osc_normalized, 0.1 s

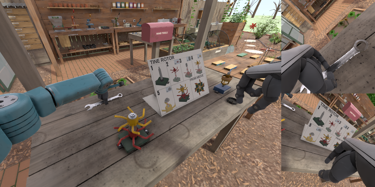R 401 -298 261, 0 1 -100, 100 1 0, 12, tips 15 27 125, 15 65 126, 7 43 74. L 709 168 37, -1 -1 -100, -84 -55 2, 4, tips 18 -32 107, 18 -58 107, 6 -44 65. Base. Head -4 35. Camera 180 -5 461, 82 -5 -57, -6 -100 0

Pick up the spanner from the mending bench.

[0.000, 0.000, 0.000, 0.000, 0.000, 0.000, 0.76, 0.000, 0.000, 0.000, 0.000, 0.000, 0.000, 0.000, 0.000, 0.000, 0.000, 0.000, 0.000, 0.000, 0.000, 0.000, 1.00, 0.000, 0.000, 0.000, 0.000, 0.000, 0.000, 0.000, 0.000, 0.000, 0.000, 0.000, 0.000, 0.000, 0.000]
